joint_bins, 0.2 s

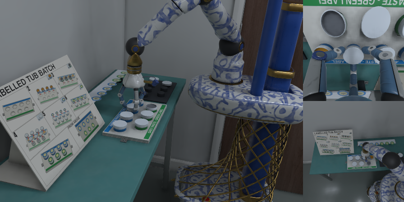R joints -55 42 -26 100 26 43 -41, 447 281 42, 0 0 -100, 55 84 0, 47, tips 0 -32 146, 27 16 146, -28 16 146. Torso joints 500. Base. Camera 192 1422 578, 14 -91 -40, -98 -18 6

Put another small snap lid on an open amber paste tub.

128 129 128 128 128 128 128 88 128 121 130 136 132 130 120 133 130 128 128 128 128
